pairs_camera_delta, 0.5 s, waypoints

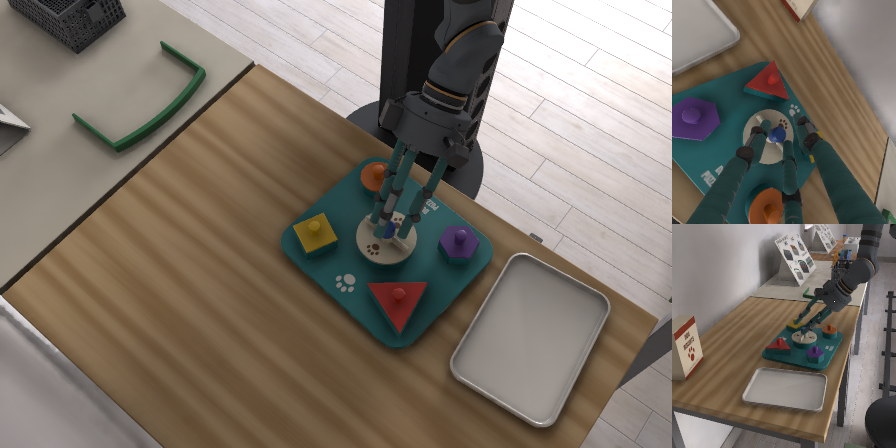R 79 0 1027, -34 85 40, -42 24 -88, 41. Camera 996, -2 -47 -88

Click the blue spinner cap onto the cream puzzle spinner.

position x=+9 y=-39 z=-41 rotation rx=+0.3 ry=-0.1 rz=+0.3 grip=+45
